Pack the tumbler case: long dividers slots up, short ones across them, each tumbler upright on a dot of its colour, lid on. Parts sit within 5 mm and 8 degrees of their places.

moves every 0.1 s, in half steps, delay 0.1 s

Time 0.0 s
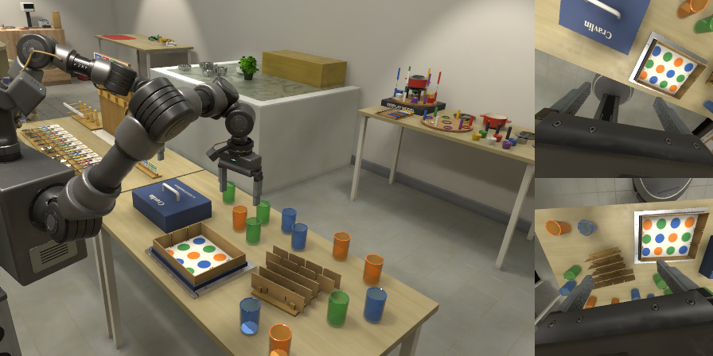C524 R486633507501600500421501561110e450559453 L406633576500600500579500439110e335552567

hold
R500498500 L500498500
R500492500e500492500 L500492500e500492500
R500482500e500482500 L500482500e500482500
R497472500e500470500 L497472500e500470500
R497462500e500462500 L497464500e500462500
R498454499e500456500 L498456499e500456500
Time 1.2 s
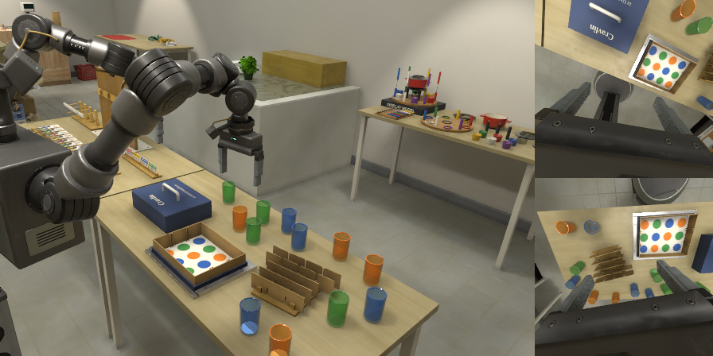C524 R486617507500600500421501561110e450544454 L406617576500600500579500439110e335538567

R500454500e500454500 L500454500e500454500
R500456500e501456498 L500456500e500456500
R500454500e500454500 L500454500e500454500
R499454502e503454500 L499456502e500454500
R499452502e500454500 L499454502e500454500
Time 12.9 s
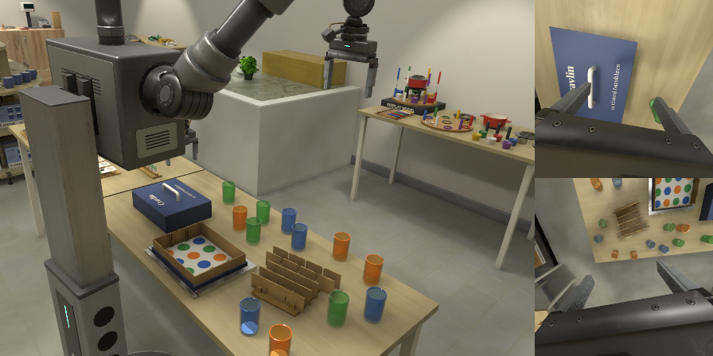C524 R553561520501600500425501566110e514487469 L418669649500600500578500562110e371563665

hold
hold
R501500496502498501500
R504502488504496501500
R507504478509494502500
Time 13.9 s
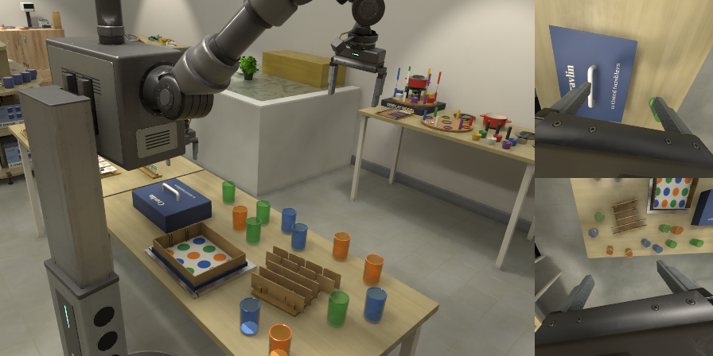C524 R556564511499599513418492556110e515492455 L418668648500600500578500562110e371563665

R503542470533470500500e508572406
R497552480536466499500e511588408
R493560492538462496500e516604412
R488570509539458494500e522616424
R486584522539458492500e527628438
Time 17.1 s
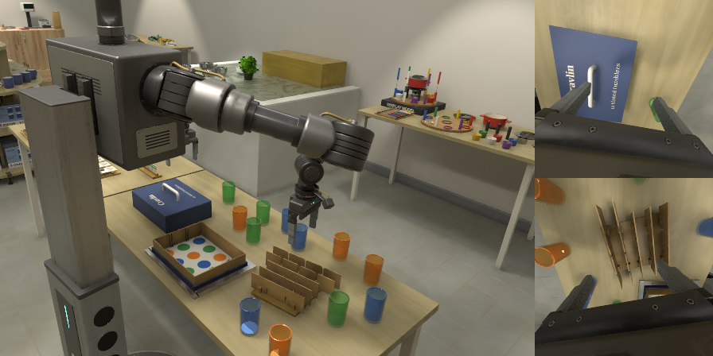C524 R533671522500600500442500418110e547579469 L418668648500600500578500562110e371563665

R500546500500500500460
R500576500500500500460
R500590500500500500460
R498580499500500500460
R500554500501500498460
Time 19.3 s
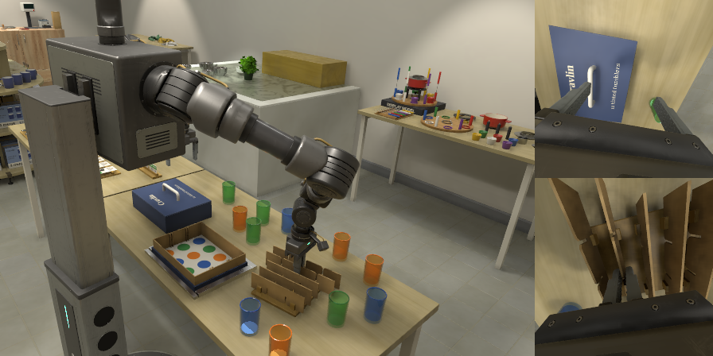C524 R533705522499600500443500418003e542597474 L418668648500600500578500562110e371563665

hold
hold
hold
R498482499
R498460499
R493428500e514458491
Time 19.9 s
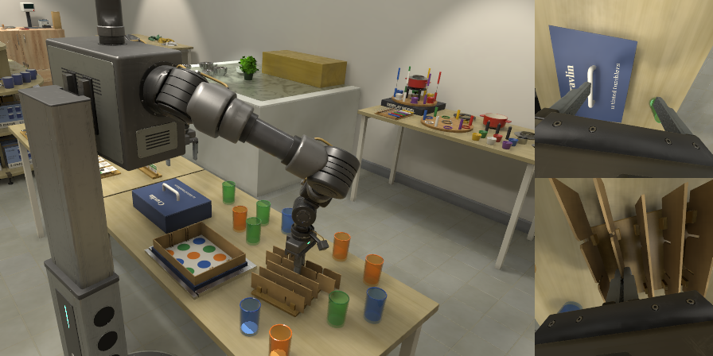C524 R533703522500600500443500418003e542597473 L418668648500600500578500562110e371563665

R482410504498502499500
R453412510498504499500
R424430515500506500500
R401450519499506502500
R393468523499508502500e503514567
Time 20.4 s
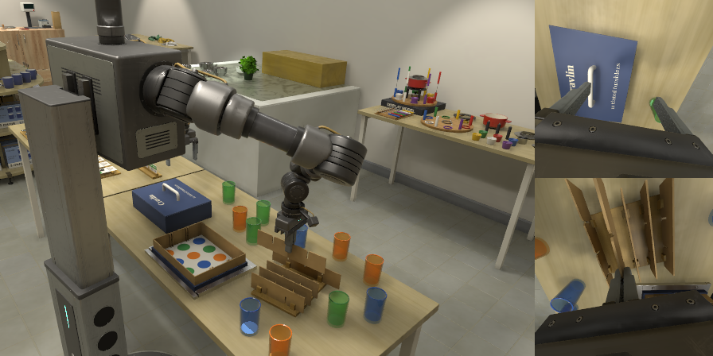C524 R522684523501600501441501419003e545589472 L418668648500600500578500562110e371563665

R388484523499508502500e501512596
R385492524499508502500e499502622
R386496522497508500500e489502642
R386498522498508499500e477506655
R386500522500508500500e458508663
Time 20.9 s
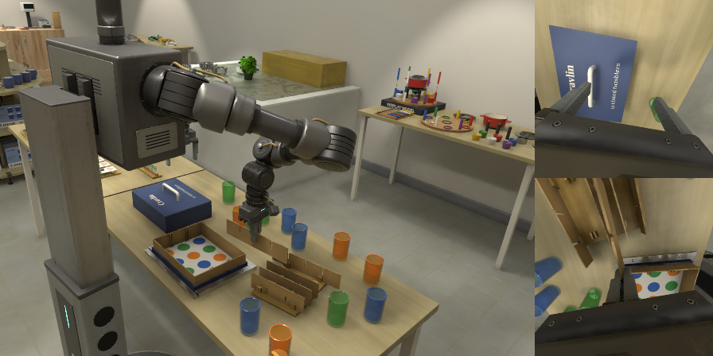C524 R495681529500600500436500423003e545591496 L418668648500600500578500562110e371563665

R386500522500510500500e439508672
R387502521499510502500e419508669
R386502522499510502500e394506668
R386504522498508499500e380514655
R387504521498508499500e367510638
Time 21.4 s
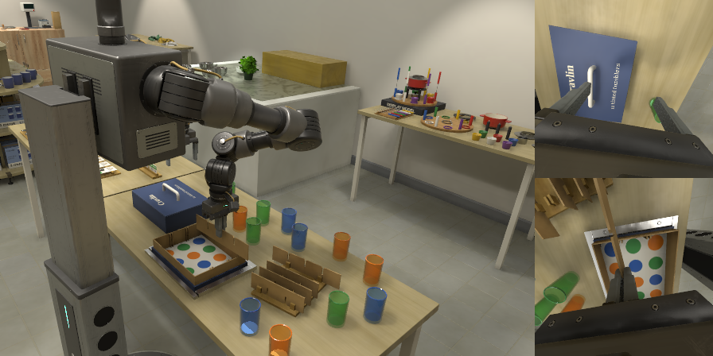C524 R468682535500600500430500428003e528593537 L418668648500600500578500562110e371563665

R391508519498508499500e363504620
R404512518498508499500e375504591
R436516512495506496500
R464518505494504495500
R487516500494502495500
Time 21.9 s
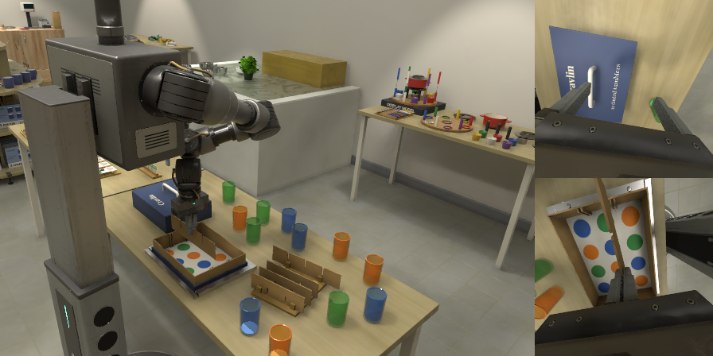C524 R446684539502600498426500432002e498595563 L417668648500600500578500562110e371563665

R494512498495500496500
hold
hold
hold
hold
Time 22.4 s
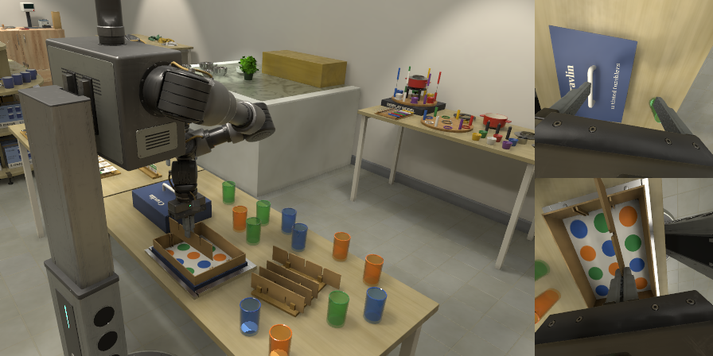C524 R445686539505600495426500432002e494597564 L418668648500600500578500562110e371563665

hold
R499512502
R499522502
R499526502
R499524502
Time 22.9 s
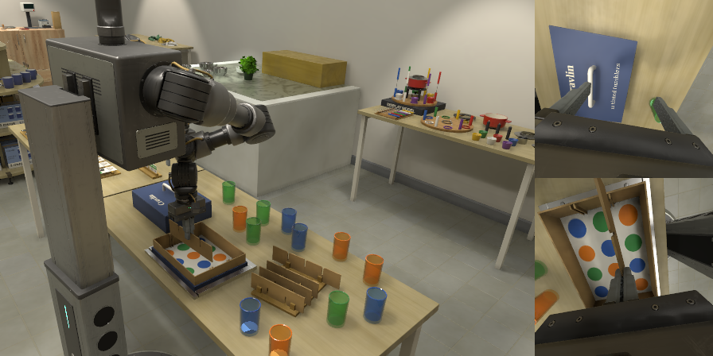C524 R445689539505600495426500433002e494598563 L418668648500600500578500562110e371563665

R498522503
R495522504
R495522504
R499522502
R501526498503500502500
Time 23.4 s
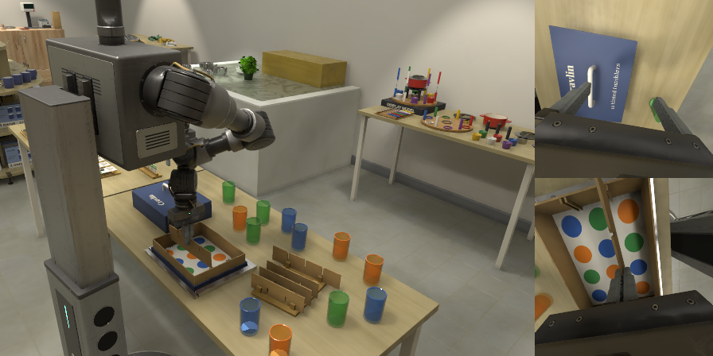C524 R444695540505600495426500433002e495603561 L418668648500600500578500562110e371563665

R504530495506500505500
R504534495508500509500e533534455
R504536498507500508500e539542444
R501534498e528544446
R500530500e514538458
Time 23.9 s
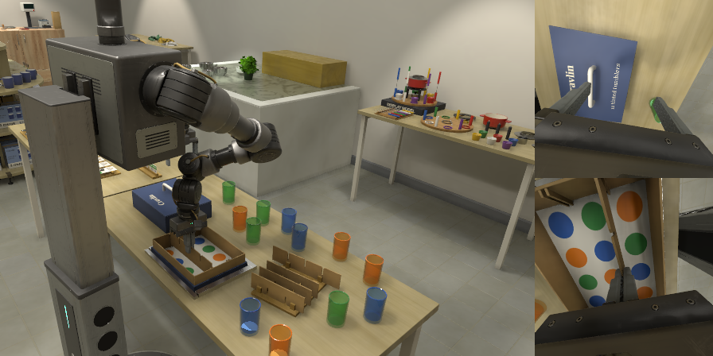C524 R444703539500600499426500433002e500609553 L418668648500600500578500562110e371563665

R499522502e508528469
R500516500500500500520e505522476
Re504516485
hold
hold
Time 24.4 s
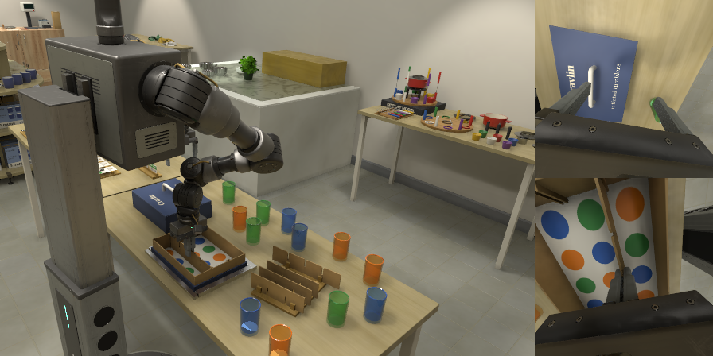C524 R445706539500600500426500432009e503615546 L418668648500600500578500562110e371563665

hold
hold
hold
hold
hold
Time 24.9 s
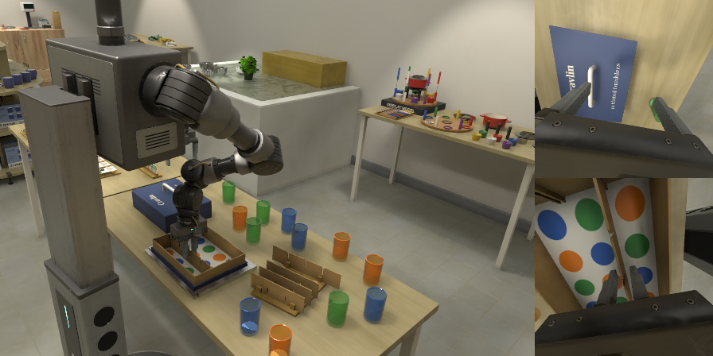C524 R445707539500600499426500432022e503616545 L418668648500600500578500562110e371563665

R500480500
R500458500
R506428499e501452538
R521414498501498498500e505422556
R556428495501496498500e543416529
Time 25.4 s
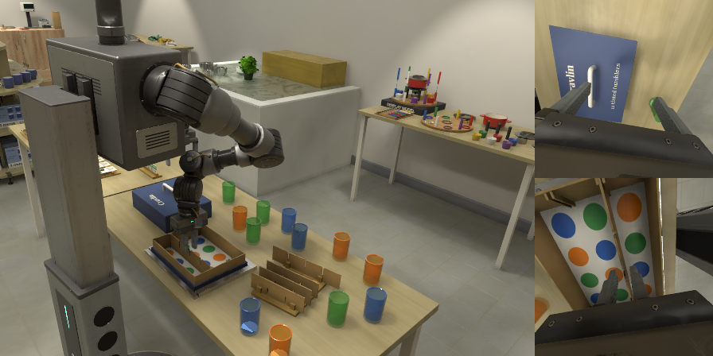C524 R445697539500600500426500433022e503612549 L418668648500600500578500562110e371563665

R590456490500494500500e589436471
R612482487499494502500e622462414
R620492487500492500500
R621496485500492500500
R617494487500492500500
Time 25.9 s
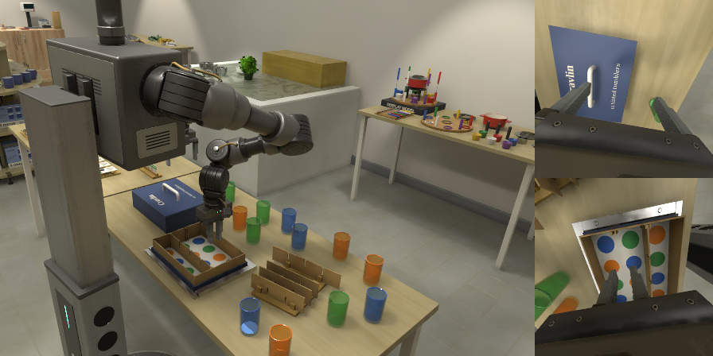C524 R468689537500600500430500429022e523598541 L418668648500600500578500562110e371563665

R616494489500492500500
R614496491502492501500
R618498489502492501500
R620500487500492500500e545454396
R621500488501492498500e533452412
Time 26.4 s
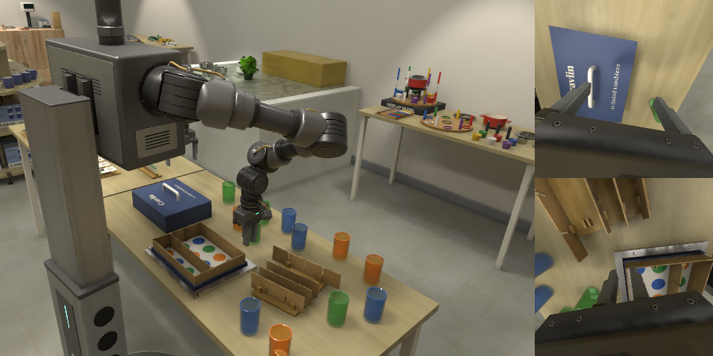C524 R497688534499600500435500424022e543587511 L418668648500600500578500563110e371563665

R618500489501492498500
R617500490501490498500
R616500489500490500500
R611502488500492500500
R600506490500494500500
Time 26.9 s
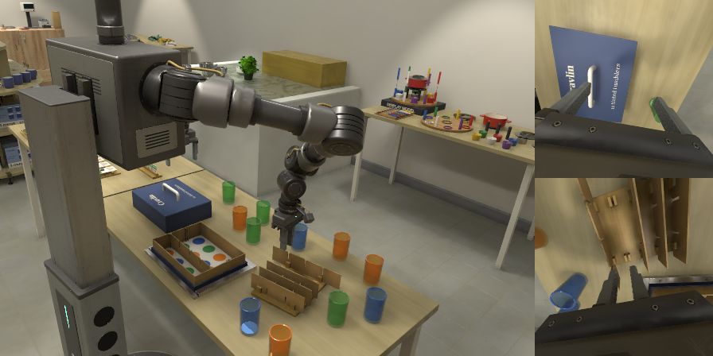C524 R525688531500600500440500420022e548578492 L418668648500600500578500562110e371563665

R572512494
R540516497501496498500
R516514499
R507510500
hold
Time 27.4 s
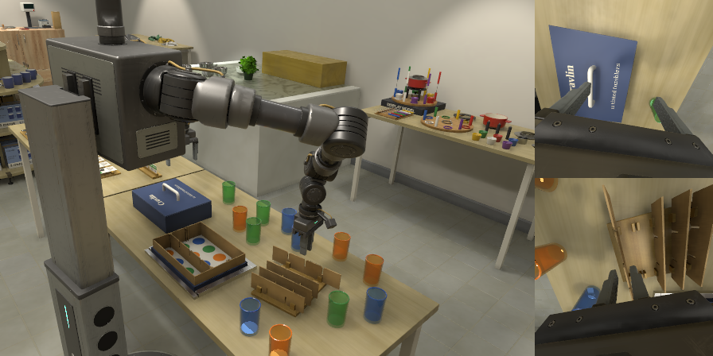C524 R538691530500600500443500418022e549577487 L418668648500600500578500562110e371563665

hold
hold
hold
hold
R498514499
R500532497
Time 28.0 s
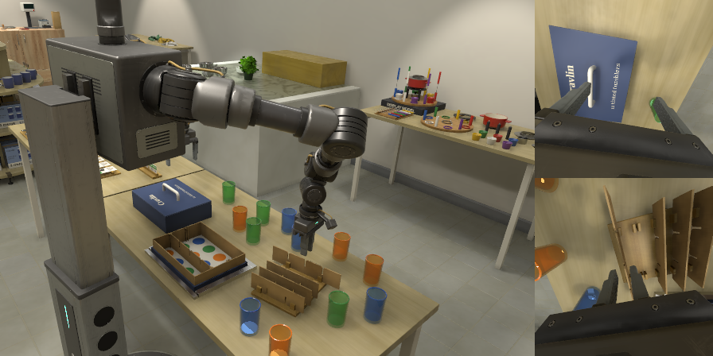C524 R539691530500600501443501418022e549578488 L418668648500600500578500562110e371563665

R500552497
R503558500
R501552498
R501536498500500500478
R501520498
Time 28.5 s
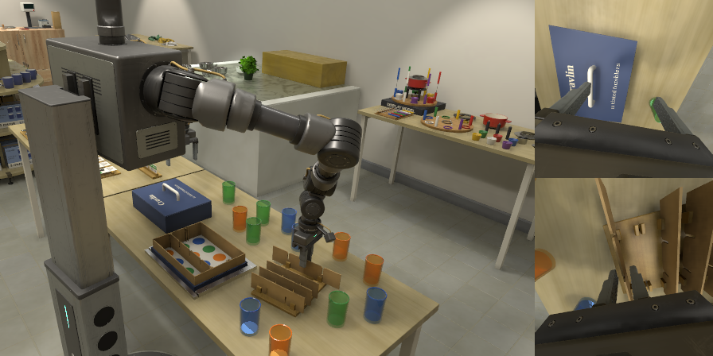C524 R539703529500600500443500418022e547585490 L418668648500600500578500562110e371563665

hold
R499502502
hold
hold
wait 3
R498480499
